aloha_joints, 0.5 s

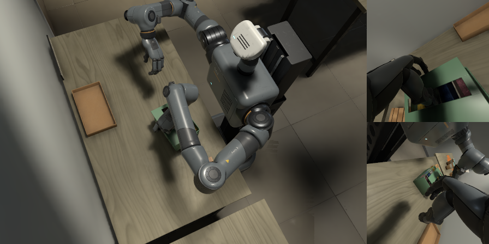R joints -7 70 28 124 -65 93 98, 348 -255 1009, 36 5 -93, -30 95 -7, 50, tips 17 14 124, 27 80 125, 6 80 125, -16 80 121. L joints 88 47 -69 126 -112 108 -68, 383 20 937, -5 2 -100, -93 -36 4, 24, tips 16 -18 108, 26 -73 108, 6 -45 64, -13 -42 57. Torso joints 561. Base. Camera 584 491 2158, -21 -35 -91, -92 39 6
[1.537, 0.814, -1.198, 2.193, -1.955, 1.878, -1.179, 0.25, 0.016, -0.018, 0.108, 0.026, -0.073, 0.108, 0.006, -0.045, 0.064, -0.013, -0.042, 0.057, -0.122, 1.228, 0.492, 2.168, -1.129, 1.629, 1.718, 0.52, 0.017, 0.014, 0.124, 0.027, 0.080, 0.125, 0.006, 0.080, 0.125, -0.016, 0.080, 0.121, 0.561, 0.000, 0.000, 0.000]

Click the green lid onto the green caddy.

[1.640, 0.759, -1.315, 2.153, -1.861, 1.834, -1.095, 0.10, 0.019, -0.029, 0.104, 0.025, -0.065, 0.106, 0.006, -0.045, 0.063, -0.013, -0.042, 0.057, -0.125, 1.224, 0.493, 2.169, -1.131, 1.629, 1.715, 0.52, 0.017, 0.014, 0.124, 0.027, 0.080, 0.125, 0.006, 0.080, 0.125, -0.016, 0.080, 0.121, 0.562, 0.000, 0.000, 0.000]
